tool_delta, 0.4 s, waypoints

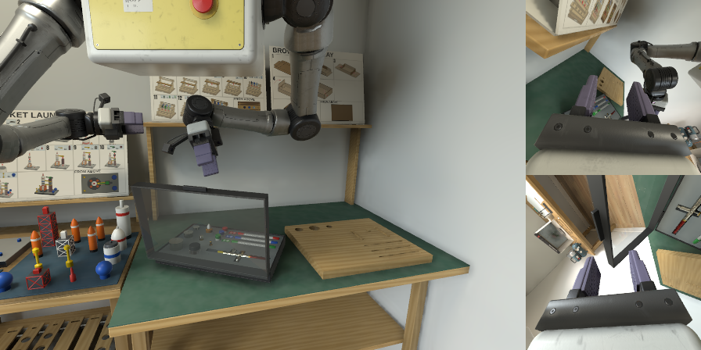R -134 123 649, 27 73 -63, 8 63 77, 46. L -387 32 848, 91 0 40, 35 -50 -79, 47. Base. Camera 422, 0 22 98, 100 -2 0

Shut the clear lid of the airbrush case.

R507495527503498513500 L500500500 B500500500
